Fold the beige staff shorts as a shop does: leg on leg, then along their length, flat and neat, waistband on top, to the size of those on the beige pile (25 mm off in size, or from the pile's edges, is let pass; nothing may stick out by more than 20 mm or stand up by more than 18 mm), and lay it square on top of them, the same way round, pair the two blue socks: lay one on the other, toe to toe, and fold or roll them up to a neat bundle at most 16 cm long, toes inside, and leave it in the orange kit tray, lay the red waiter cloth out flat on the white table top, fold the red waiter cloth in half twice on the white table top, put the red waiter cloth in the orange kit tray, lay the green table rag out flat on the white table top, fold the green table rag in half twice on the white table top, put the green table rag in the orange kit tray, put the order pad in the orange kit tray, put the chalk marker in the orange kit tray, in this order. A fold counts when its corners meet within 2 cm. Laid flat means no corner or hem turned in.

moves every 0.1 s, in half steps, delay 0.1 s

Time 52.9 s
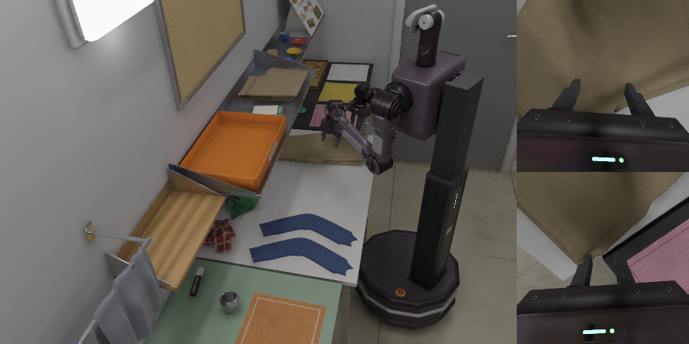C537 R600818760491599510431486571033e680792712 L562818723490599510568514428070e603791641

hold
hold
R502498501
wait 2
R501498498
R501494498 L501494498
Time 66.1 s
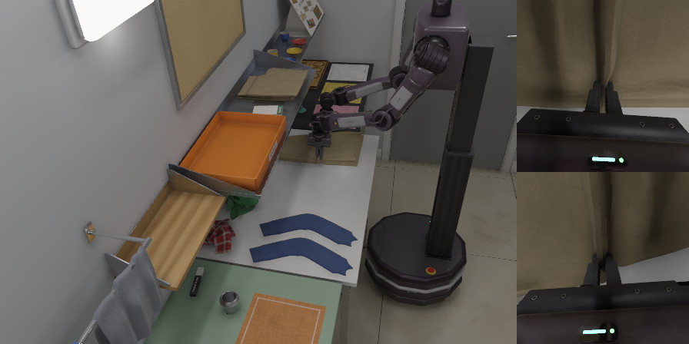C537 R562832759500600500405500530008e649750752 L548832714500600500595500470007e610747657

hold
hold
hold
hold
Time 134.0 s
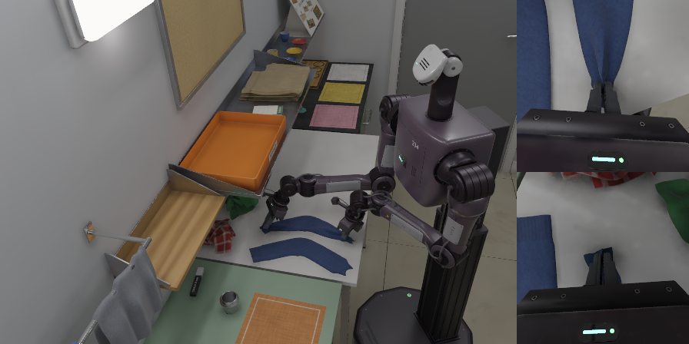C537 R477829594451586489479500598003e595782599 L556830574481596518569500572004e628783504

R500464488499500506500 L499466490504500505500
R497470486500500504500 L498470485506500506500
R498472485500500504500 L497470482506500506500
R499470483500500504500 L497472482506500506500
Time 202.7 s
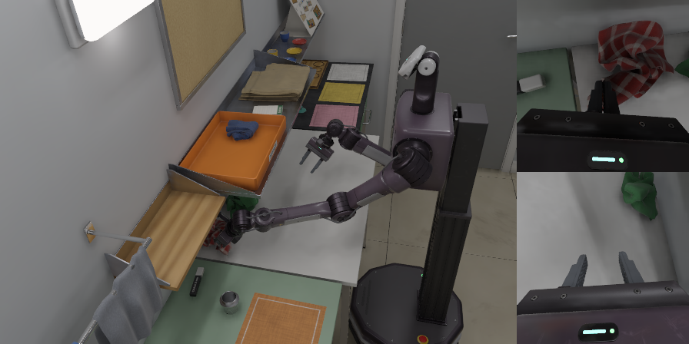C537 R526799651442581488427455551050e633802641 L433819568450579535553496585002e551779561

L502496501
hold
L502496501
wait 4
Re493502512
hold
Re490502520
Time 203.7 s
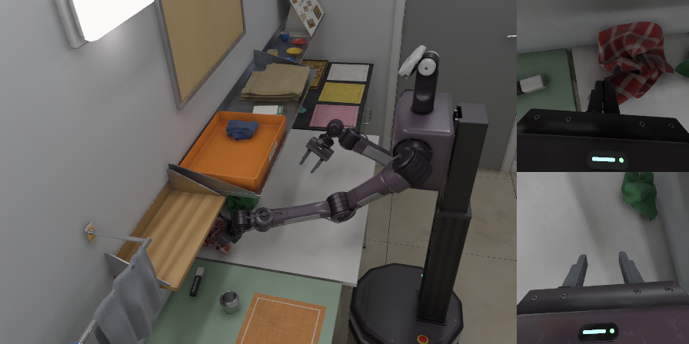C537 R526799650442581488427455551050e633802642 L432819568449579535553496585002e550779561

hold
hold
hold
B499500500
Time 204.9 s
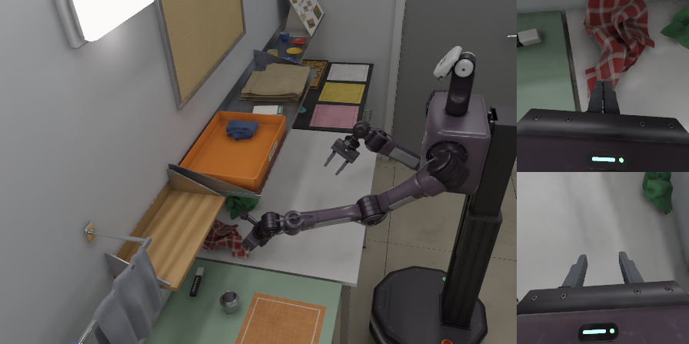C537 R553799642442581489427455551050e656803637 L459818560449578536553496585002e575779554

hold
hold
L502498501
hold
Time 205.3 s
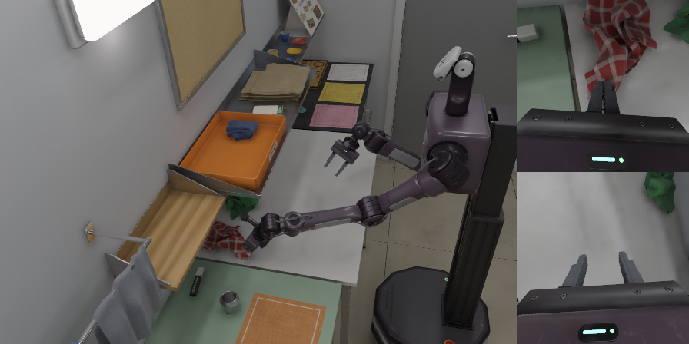C537 R551800643443581488427455551050e658803636 L458820561450579535553496585002e577778553

hold
hold
hold
hold
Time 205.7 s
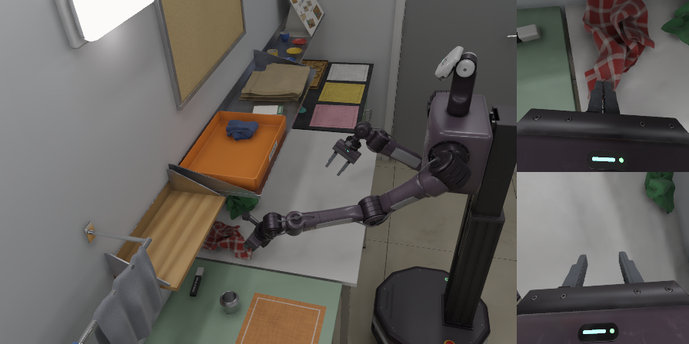C537 R553799643442581489427455551050e659803636 L459819560449579535553497585002e577779553

hold
hold
hold
hold
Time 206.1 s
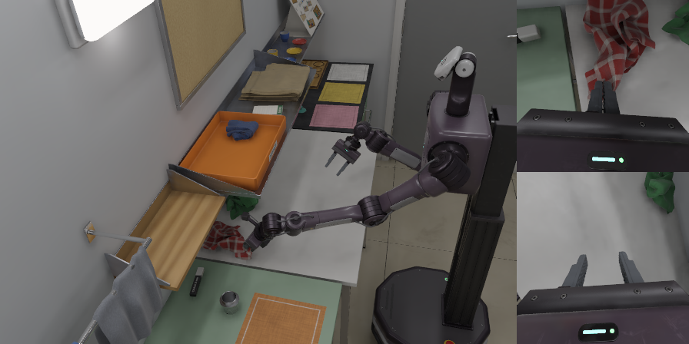C537 R553799643442581489427455551050e659803636 L459819560449579535553497585002e577779553

hold
Le496500491
Le496502476
Le496502469
Le493502465
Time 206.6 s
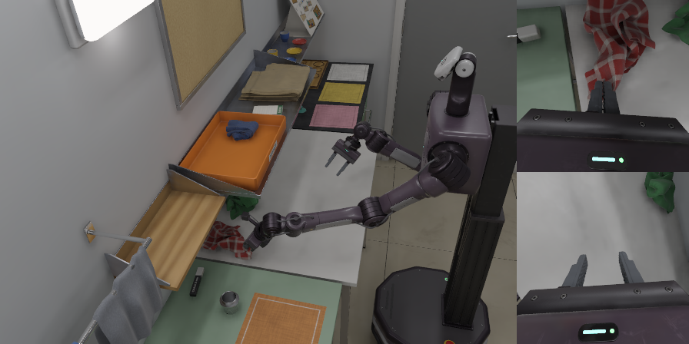C537 R553799643442581489427455551050e659803636 L459819561449579535553497585002e577779551

Le492500464
Le490496463
Le488492462
Le488490462
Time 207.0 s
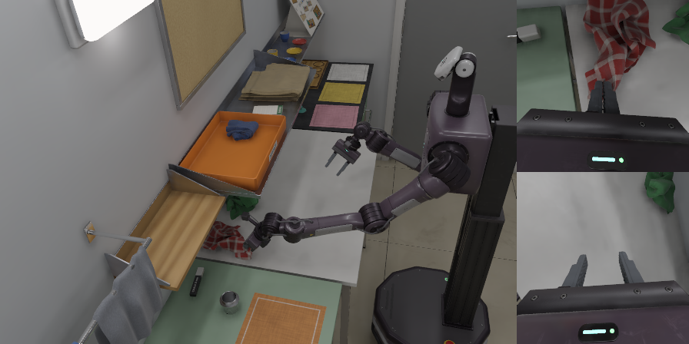C537 R553799643442581489427455551050e659803636 L459819560449579535553497585002e576780544

Le486488461
Le486484461
Le485482463
Le485480463
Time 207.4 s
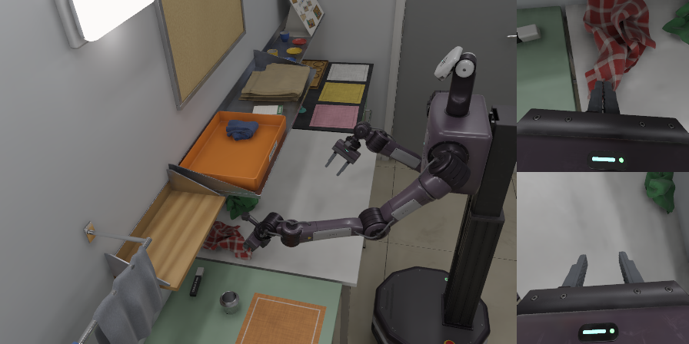C537 R553799642442581489427455551050e659803636 L459819560449579535553497585002e574778535

Le484478464
Le485474467
Le484472469
L503496502e485472472
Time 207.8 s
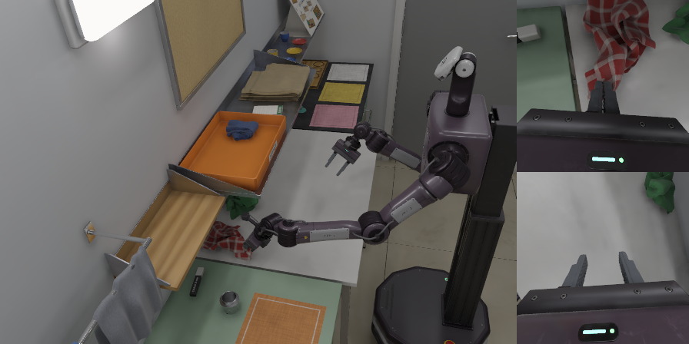C537 R553799642442581489427455551050e659803636 L459819560449579535553497585002e572775527

Le485472474
Le485470474
L504496500e489474477
L522488502501498503500e510500469
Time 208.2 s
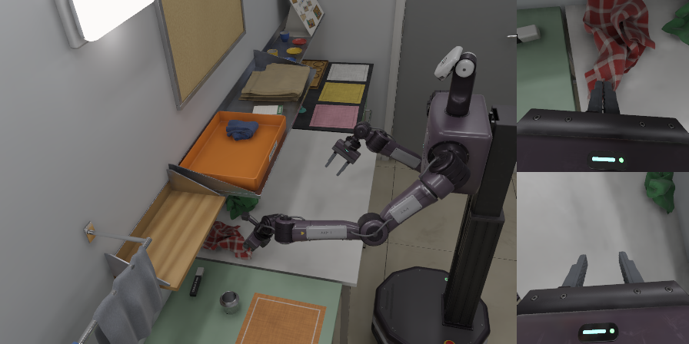C537 R553799642442581489427455551050e659803636 L459819561449579535553497585002e569769520

L543476506502496508500e536530461
L554472508503496511500
L554470508503496511500
L550472510502496508500
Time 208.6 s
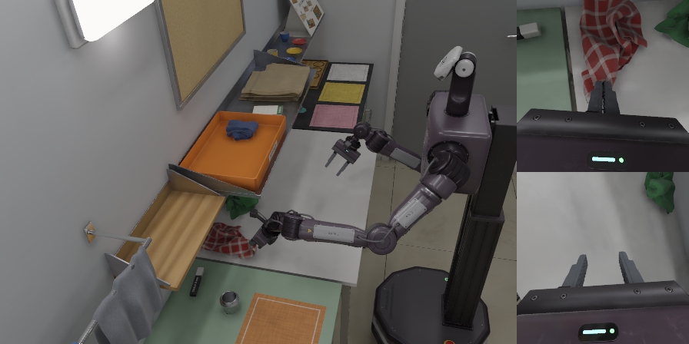C537 R553799642442581489427455551050e659802636 L466816561445576534551498586002e576774512

L550472510502496508500
L556464511504496509500
L564456514505498510500
L569454517505500510500
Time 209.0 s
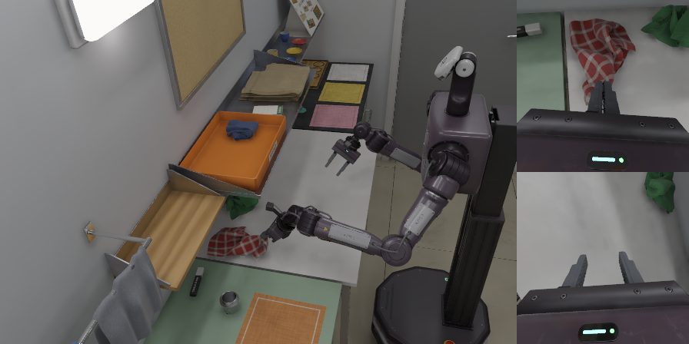C537 R552799643442581488427455551050e659802636 L478809563438571534548500588002e586779504

L569454517505500510500
L568454516505500510500
L567452518505502510500
L561444524506504513500
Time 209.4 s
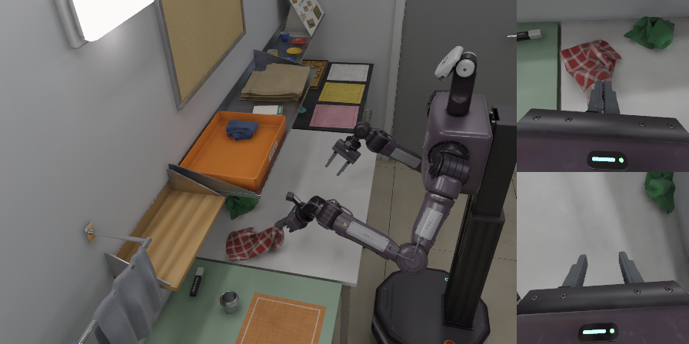C537 R553799642442581488427455551050e659802636 L493799566433564537548500588002e597782497

L554436531508504514500
L550432533509506512500
L550432533507506511500
L552432534506506513500
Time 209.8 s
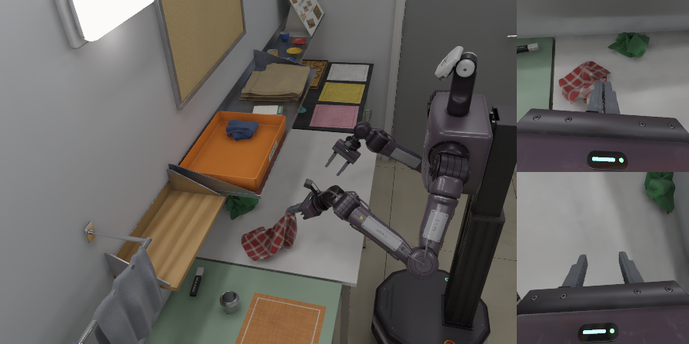C537 R553799642442581489427455551050e658802636 L505786572428555543551500586002e603783493

L551430536508506514500
L542426538509506512500
L532422539509506512500
L529420541509508512500
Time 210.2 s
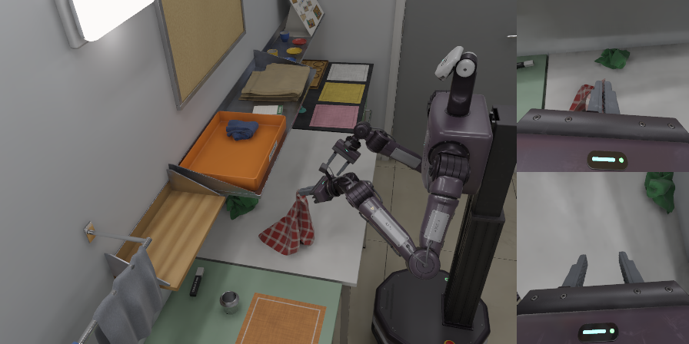C537 R553799642442581489427455551050e658802636 L515770580425545549554500584002e602783494

L529420541508508514500
L530420540508506514500
L530418540509506512500
L526422537508508510500e441468515
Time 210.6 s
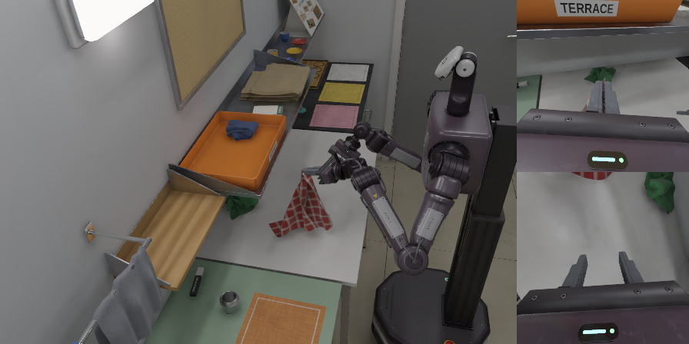C537 R552799643442581489427455551050e658802636 L521753588424534555558500581002e594781498

L521428534508506510500e444464515
L519432530507506511500
L520432532505508510500
L519430533506508509500e450456516
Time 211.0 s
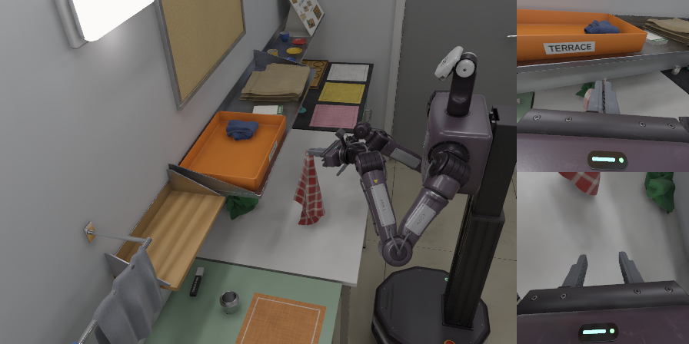C537 R553799643442581489427455551050e658803636 L526737596424525560562500578002e582775503

L518430532508506510500e455448508
L516438527506504509500e463452503
L513448520506504506500e472454504
L512452519504504505500e474462508
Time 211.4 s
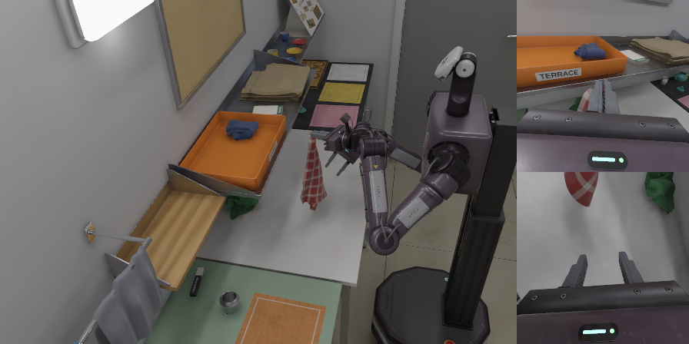C537 R553799643442581489427455551050e658803636 L529723602425517564565500576002e572764506

L512454519504504505500e476464509
L509464515504502505500e486470500
L506476509502502504500e494480494
L506482506501504503500e498490496
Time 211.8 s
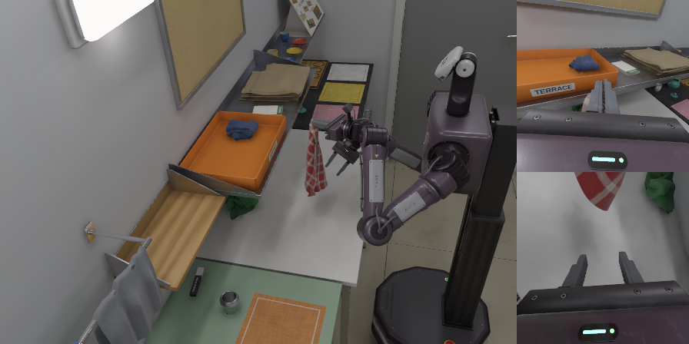C537 R553799643442581489427455551050e658803636 L530714606426512566567500574002e567756507

L505484503502504501500
L505490503
hold
L503498502
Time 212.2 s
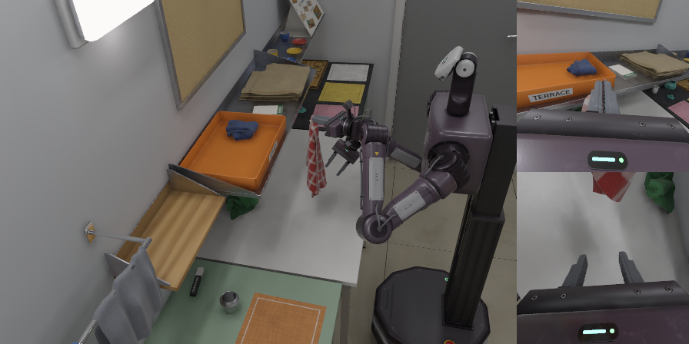C537 R553799642442581489427455551050e658803636 L531711606427511568568500573002e566754507

hold
hold
hold
hold
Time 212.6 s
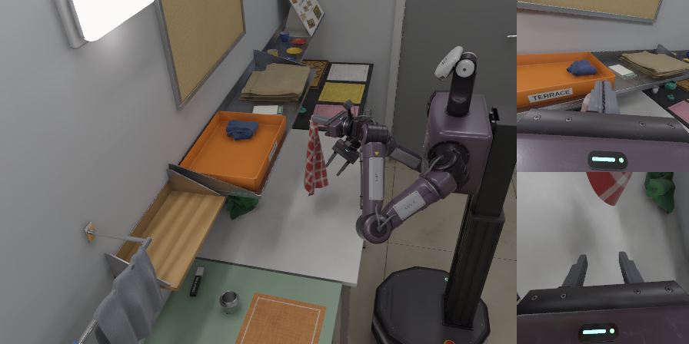C537 R553799643442581489427455551050e658803636 L531711607427511568568500573002e566754507

hold
hold
hold
hold
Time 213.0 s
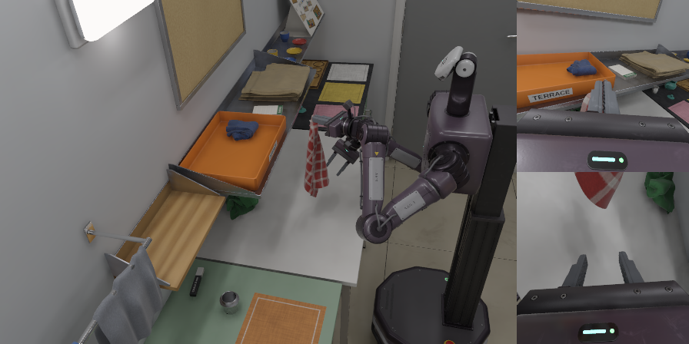C537 R553799643442581489427455551050e658803636 L531711607427511568568500573002e566754507

hold
hold
hold
hold
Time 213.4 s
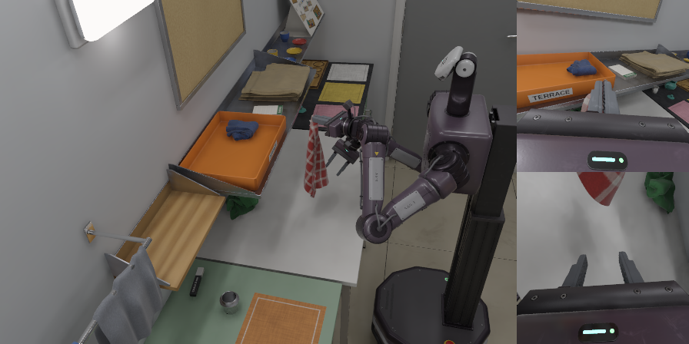C537 R553799643442581489427455551050e658803636 L531711607427511568568500573002e566754507

hold
hold
hold
hold
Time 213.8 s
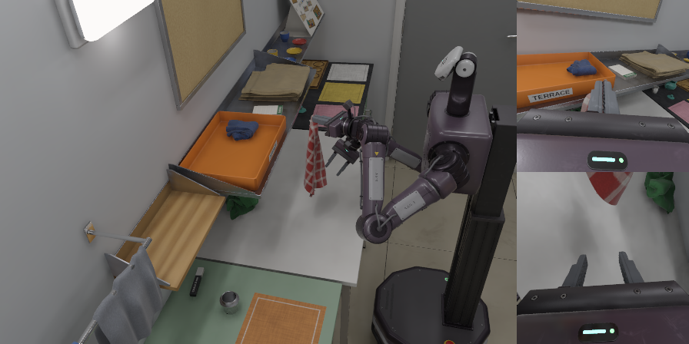C537 R553799643442581489427455551050e658803636 L531711606427511568568500573002e566754507

hold
hold
hold
hold
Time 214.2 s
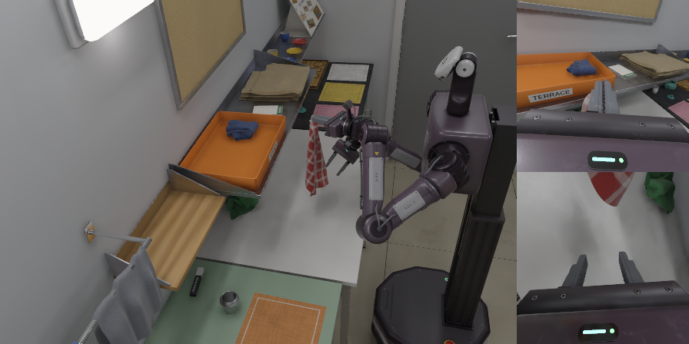C537 R553799643442581489427455551050e658803636 L531711606427511568568500573002e566754507

hold
hold
hold
hold
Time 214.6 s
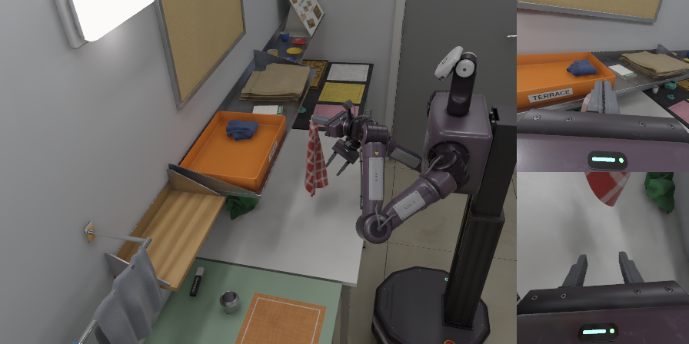C537 R553799643442581489427455551050e658803636 L531711606427511568568500573002e566754507

hold
hold
hold
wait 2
R493494507505510510500
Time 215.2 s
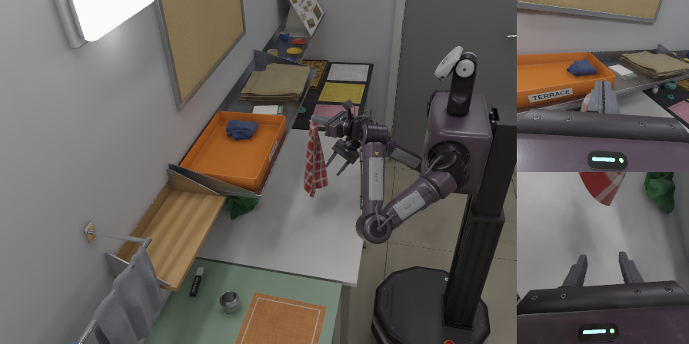C537 R553799643442581489427455551050e658803636 L531711606427511568568500573002e566754507

R485488517511518521500 L504498500499504502500
R483484520513520525500
R484484518510520525500 L505498503500506500500
R483484516506516528500 L505498503500510500500
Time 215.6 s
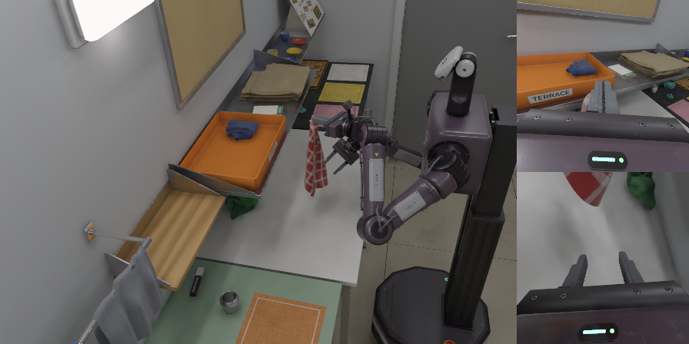C537 R550797645432574501439443555050e662803647 L531711606428510569569501572002e567755506

R484480511504512528500 L504498500500512500500
R484478507504510528500 L506498499502514501500
R484480507503508530500 L506498499502516501500
R487480506498504529500 L504498500500518500500
